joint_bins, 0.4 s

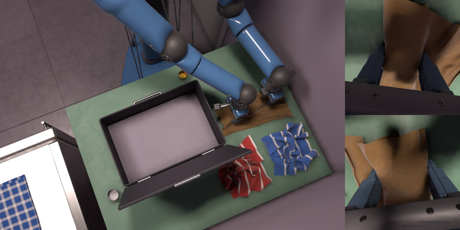R joints -44 38 33 -5 -72 -46, 473 141 14, 3 -7 -100, -100 -3 -3, 72. L joints 13 5 83 -2 -85 -101, 463 311 14, 4 5 -100, 100 2 5, 55. Torso joints 761. Base. Camera 674 -210 1339, -21 8 -97, 37 93 0

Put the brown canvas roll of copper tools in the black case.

128 124 140 128 121 128 180 128 127 132 128 125 128 133 128 128 128 128
